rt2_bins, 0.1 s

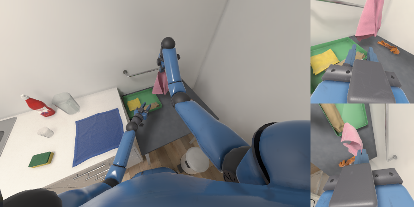R 761 -178 1161, 34 4 -94, 93 12 34, 2. L 598 -37 972, 83 -54 -14, -55 -84 0, 36. Base. Head -10 52. Camera 104 -13 1622, 60 -11 -79, -17 -98 0

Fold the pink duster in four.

0 128 128 128 128 128 128 255 128 128 128 128 128 128 157 128 128 128 128 128
